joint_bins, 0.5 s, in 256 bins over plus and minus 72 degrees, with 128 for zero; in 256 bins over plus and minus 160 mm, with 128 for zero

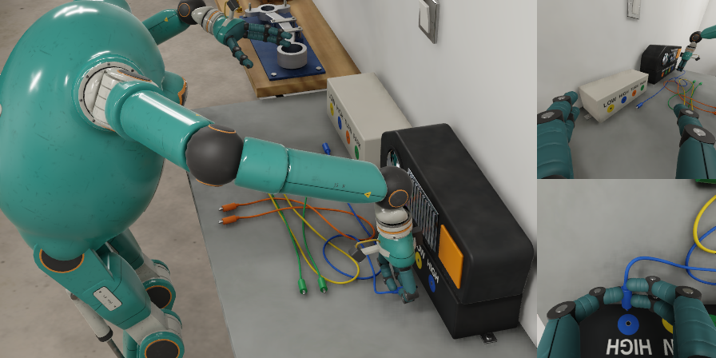R joints 83 95 -85 81 105 -62 -90, 491 -551 33, 12 0 -99, -6 100 -1, 4, tips 0 -12 129, 12 8 129, -12 11 130. L joints 5 45 18 140 -97 48 -113, 411 195 177, 64 -74 -22, -76 -65 -2, 126, tips 0 75 145, 12 -74 147, -12 -74 147. Torso joints 438. Base. Camera 42 -1700 1097, 15 82 -55, 98 -21 -4

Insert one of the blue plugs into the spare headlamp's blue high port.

130 120 129 117 128 121 129 0 128 128 128 128 128 128 128 128 128 128 128 128 128 128 128 128 255 128 128 128 128 128 128 128 128 128 128 128 128 128
